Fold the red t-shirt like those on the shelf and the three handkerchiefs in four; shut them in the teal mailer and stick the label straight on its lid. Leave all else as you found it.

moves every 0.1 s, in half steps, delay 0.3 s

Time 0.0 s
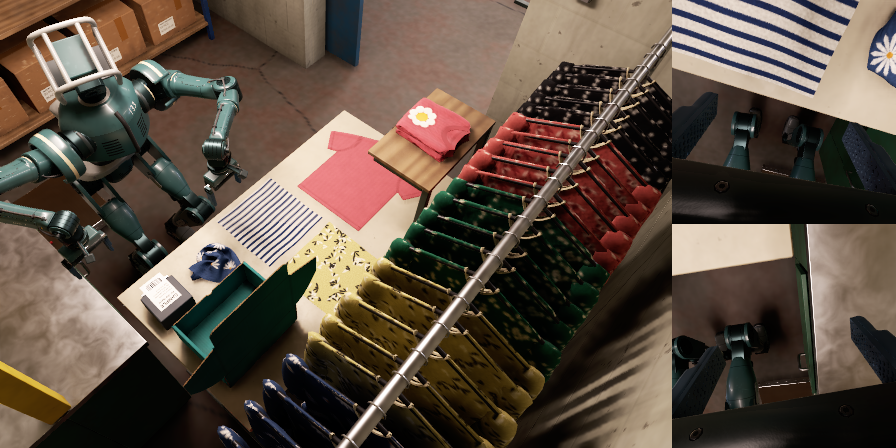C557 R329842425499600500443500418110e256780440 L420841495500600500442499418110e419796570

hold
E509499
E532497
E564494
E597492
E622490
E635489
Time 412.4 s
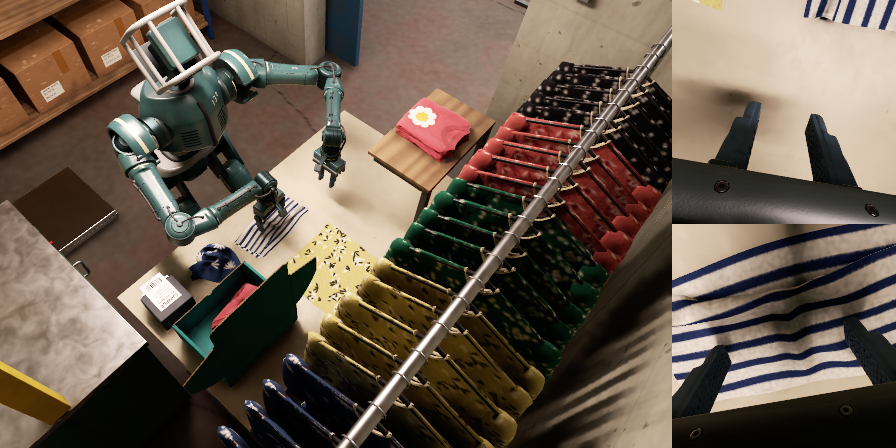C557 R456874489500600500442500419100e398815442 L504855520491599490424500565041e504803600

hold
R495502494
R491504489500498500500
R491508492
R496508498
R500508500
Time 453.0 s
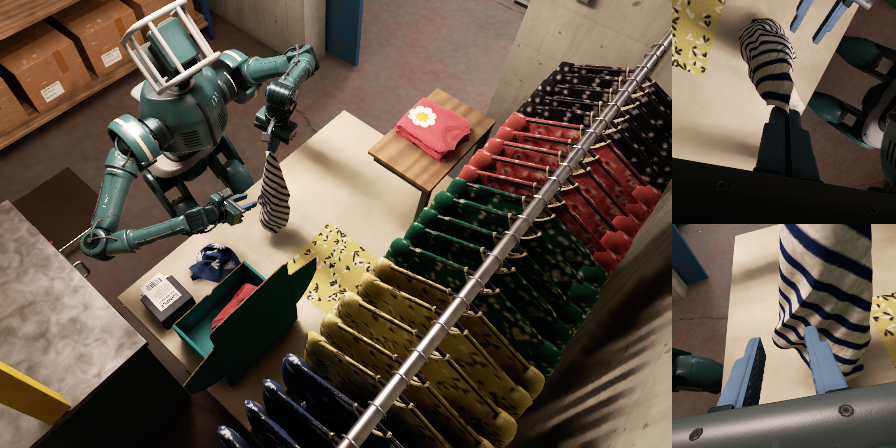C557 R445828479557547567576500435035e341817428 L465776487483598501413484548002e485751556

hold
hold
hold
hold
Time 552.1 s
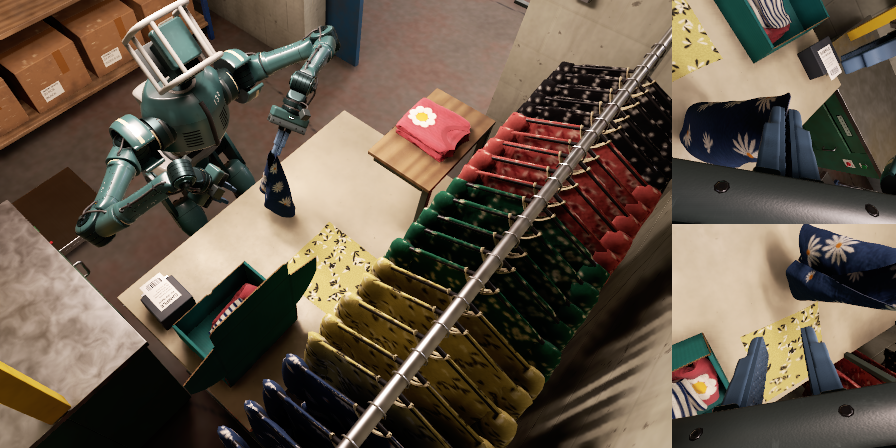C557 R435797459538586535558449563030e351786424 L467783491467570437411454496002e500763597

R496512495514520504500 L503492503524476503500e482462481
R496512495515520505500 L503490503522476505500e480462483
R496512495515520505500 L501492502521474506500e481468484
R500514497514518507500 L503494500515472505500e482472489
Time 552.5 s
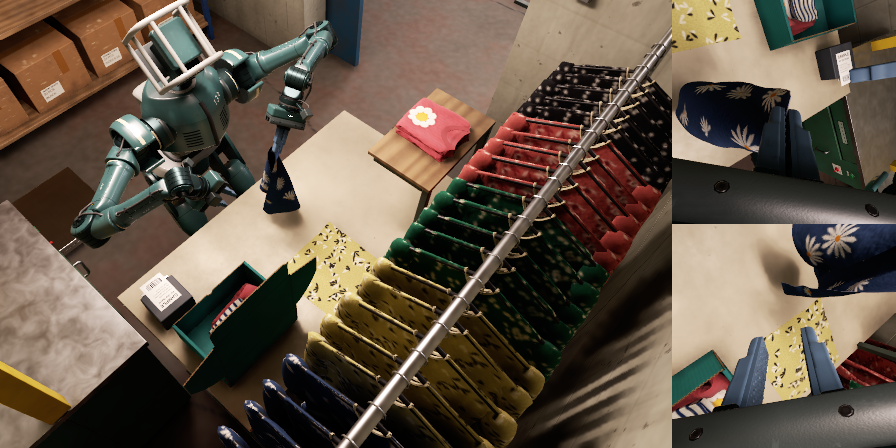C557 R434800458540583538569445548030e347788424 L467781491474579445416453472002e497755593

R502514499515518508500 L502496499512470505500
R500514500515518508500 L502496499510470505500
R500514497516518507500 L502496499510468505500
R502514499516518507500 L502496499510468505500
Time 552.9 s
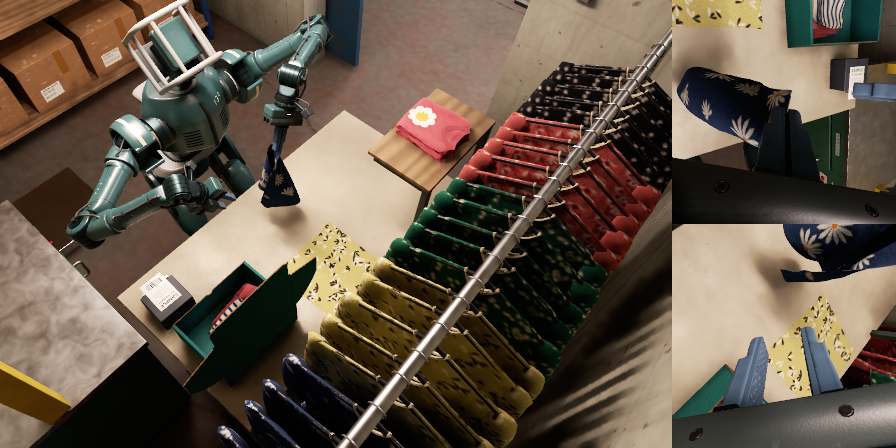C557 R434803458542581541577444531030e344790424 L468780491481585451427455449002e493749590

R502516499515518508500 L502498499511468504500
R502516499515518508500e490498503 L502498499511468504500
R500514500515518508500 L502498499510468505500
R500512500516518507500 L502496499508468504500e477474491
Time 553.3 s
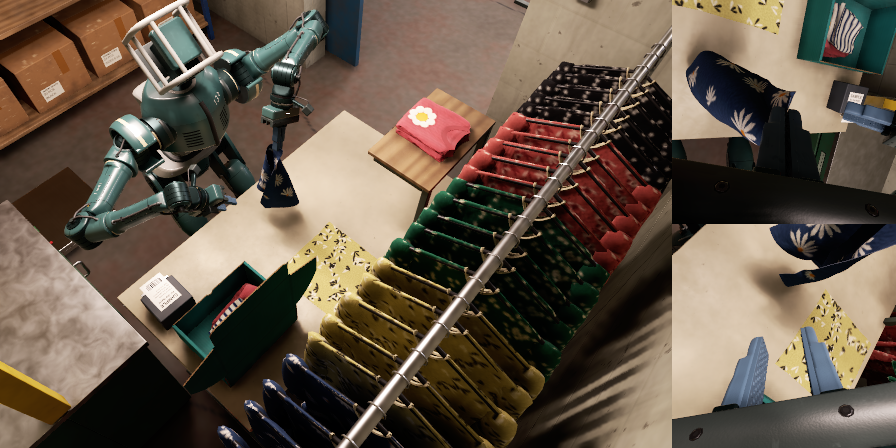C557 R434806457543578545584447513030e342792424 L468779491490588454443457430002e490744589

R502514499516516507500 L502496499510468505500
R502516499515516508500 L500496500510468505500
R502514499515518508500 L500498500510470505500
R502514499516518507500 L500498500510470505500
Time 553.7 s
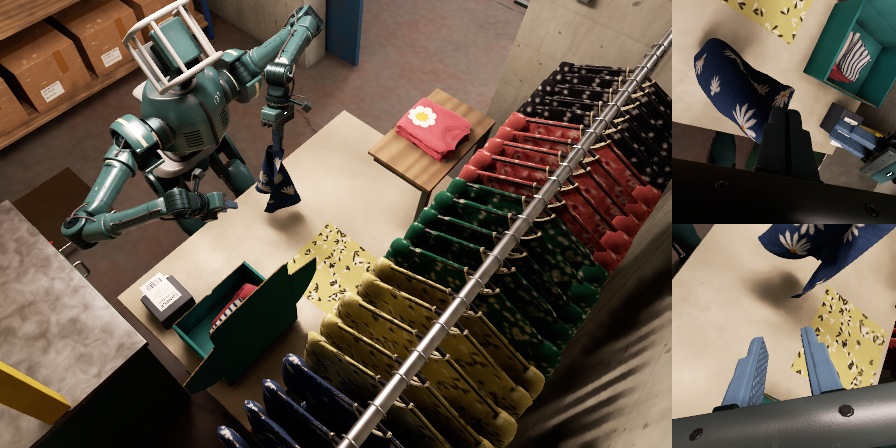C557 R434809457545575548587451495030e339792425 L468778490497591459464461415002e485739586

R502514499516518507500 L500496500510468505500e474478485
R502514499515518508500 L502496499508468504500
R501516502515516508500 L502498499507468502500
R504516505515512508500 L502500499503466503500
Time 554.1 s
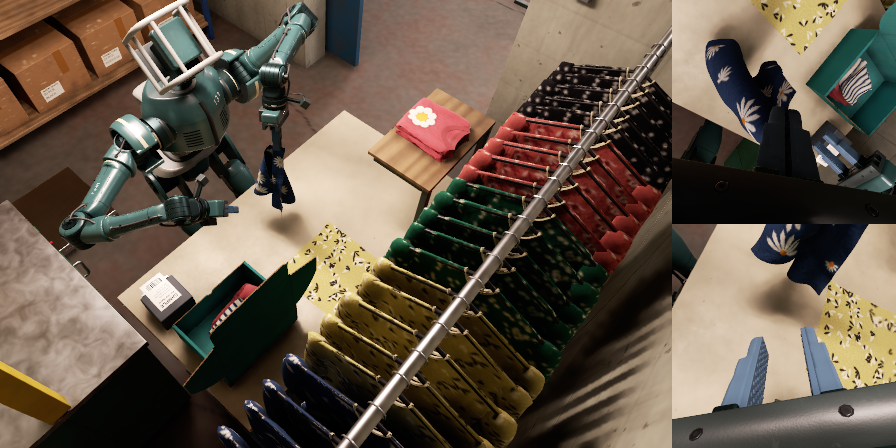C557 R435813457547572551588458477030e337794426 L468778490503594466487466407002e480734583

R504516505515512508500 L502500499501466504500
R504516505516512507500 L502500499501468504500
R504516505516512507500 L502500499501468502500
R505516503515512508500 L502500499501466502500e492496491
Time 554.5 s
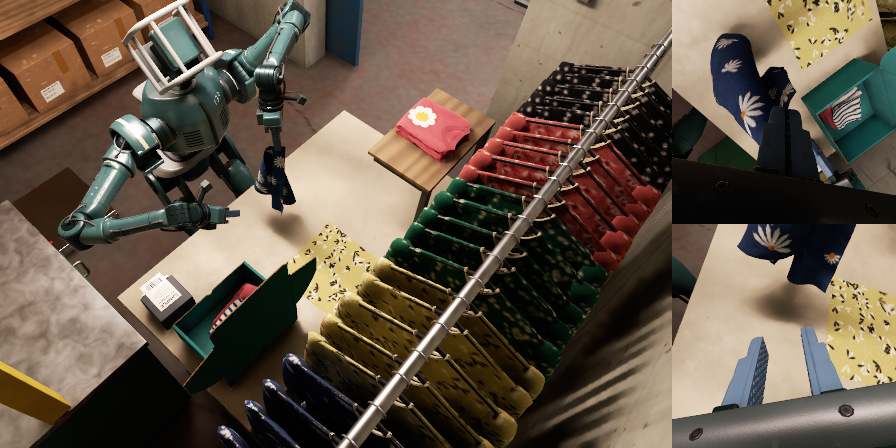C557 R435816458548569554587467463030e336795426 L469777490508595470511469405002e476731581

R504516505516512510500 L502498499500466503500
R505516506518514509500 L502500499500466503500
R504516505516514507500 L500500500501466502500e492496488
R504516505514512507500 L500500500503468503500
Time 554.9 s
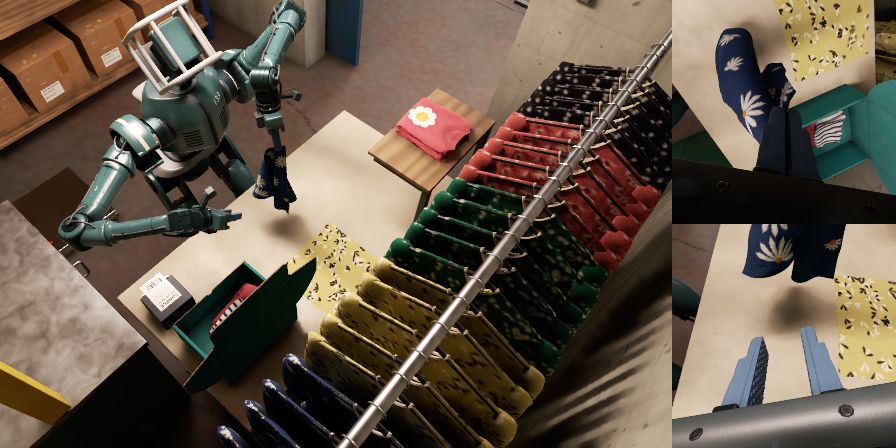C557 R436820459549565558585478452030e335797426 L469777490513596474536471411002e474730579

R505516506515512508500 L502500499501468504500
R505516506515512508500 L502500499500466503500
R504516505515512508500 L500500500501466502500
R504514505515512508500 L500500500501468502500
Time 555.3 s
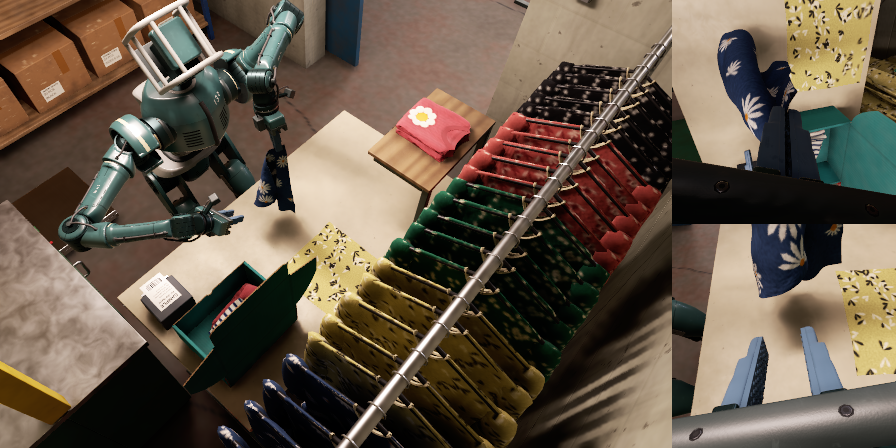C557 R437823460552561560580490441030e335798426 L469777490517596479557473423002e472729576

R504510502510508505500
L500500500500494500500
R500500500 L501500502
hold
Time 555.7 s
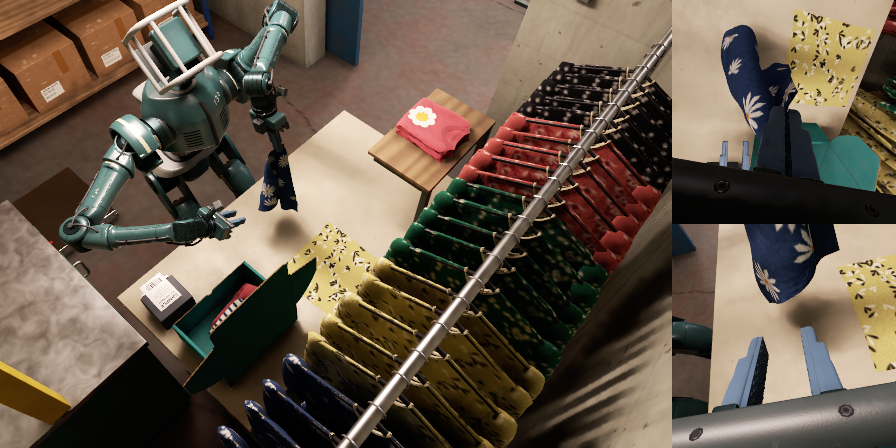C557 R438826461553558562576500434030e334800427 L469777490520596483573474436002e468727574

hold
hold
hold
hold
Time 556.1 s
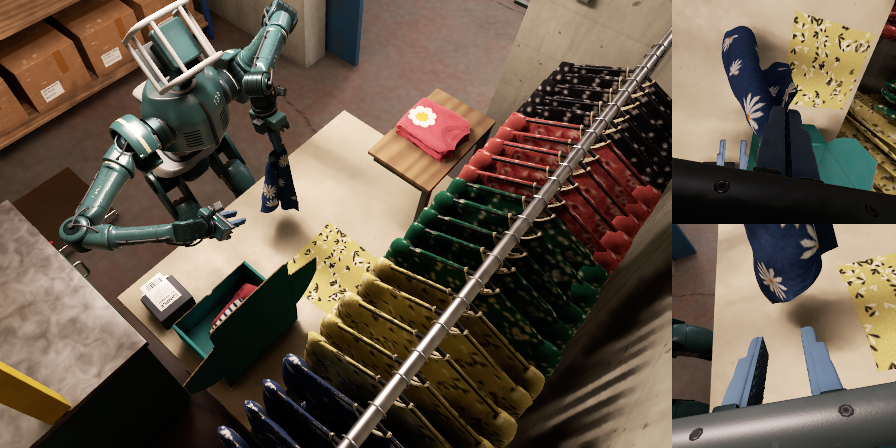C557 R438826461553558562576500434030e334800427 L469777490520596483573474437002e468727574

hold
hold
hold
hold
